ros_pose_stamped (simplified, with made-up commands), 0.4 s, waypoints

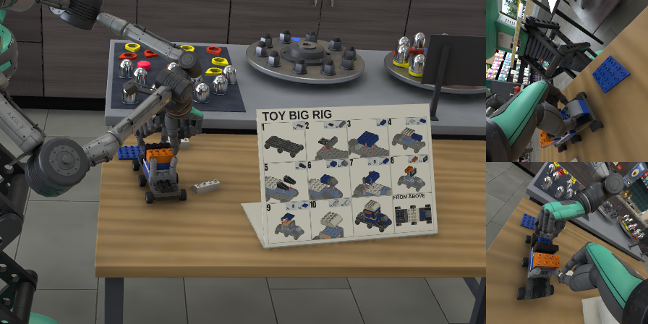R 471 31 128, 0 0 -100, 31 95 0, 0, tips 15 39 124, 16 55 126, 6 44 74, -10 40 66, -22 38 59. L 421 152 70, 8 -40 -91, 98 20 -1, 15, tips 15 -26 124, 15 -67 126, 6 -45 63, -10 -42 56, -22 -42 51. Base. Camera 350 -1650 969, 15 88 -46, 99 -12 8
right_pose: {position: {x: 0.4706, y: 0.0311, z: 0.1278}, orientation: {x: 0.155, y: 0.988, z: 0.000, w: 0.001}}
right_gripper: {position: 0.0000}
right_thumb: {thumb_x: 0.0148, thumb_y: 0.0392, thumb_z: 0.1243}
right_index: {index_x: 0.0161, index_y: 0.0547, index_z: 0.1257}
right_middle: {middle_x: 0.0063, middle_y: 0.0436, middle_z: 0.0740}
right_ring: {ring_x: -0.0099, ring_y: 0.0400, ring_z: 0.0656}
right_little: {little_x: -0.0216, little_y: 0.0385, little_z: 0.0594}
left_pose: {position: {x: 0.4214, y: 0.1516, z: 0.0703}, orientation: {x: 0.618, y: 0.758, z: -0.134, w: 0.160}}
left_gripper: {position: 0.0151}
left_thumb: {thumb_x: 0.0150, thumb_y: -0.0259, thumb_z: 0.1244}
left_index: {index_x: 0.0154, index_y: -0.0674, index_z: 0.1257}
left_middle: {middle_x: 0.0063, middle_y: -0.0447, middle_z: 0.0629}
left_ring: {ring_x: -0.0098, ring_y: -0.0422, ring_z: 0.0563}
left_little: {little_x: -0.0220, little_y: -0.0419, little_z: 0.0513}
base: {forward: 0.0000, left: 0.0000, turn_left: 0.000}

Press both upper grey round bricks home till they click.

right_pose: {position: {x: 0.4700, y: 0.0318, z: 0.1205}, orientation: {x: 0.155, y: 0.988, z: -0.001, w: 0.004}}
right_gripper: {position: 0.0007}
right_thumb: {thumb_x: 0.0158, thumb_y: 0.0485, thumb_z: 0.1226}
right_index: {index_x: 0.0182, index_y: 0.0436, index_z: 0.1232}
right_middle: {middle_x: 0.0063, middle_y: 0.0436, middle_z: 0.0710}
right_ring: {ring_x: -0.0099, ring_y: 0.0400, ring_z: 0.0626}
right_little: {little_x: -0.0206, little_y: 0.0395, little_z: 0.0574}
left_pose: {position: {x: 0.4214, y: 0.1525, z: 0.0705}, orientation: {x: 0.618, y: 0.758, z: -0.134, w: 0.160}}
left_gripper: {position: 0.0004}
left_thumb: {thumb_x: 0.0167, thumb_y: -0.0388, thumb_z: 0.1215}
left_index: {index_x: 0.0170, index_y: -0.0543, index_z: 0.1225}
left_middle: {middle_x: 0.0063, middle_y: -0.0448, middle_z: 0.0629}
left_ring: {ring_x: -0.0099, ring_y: -0.0417, ring_z: 0.0566}
left_little: {little_x: -0.0217, little_y: -0.0419, little_z: 0.0513}
base: {forward: -0.0002, left: 0.0004, turn_left: 0.000}
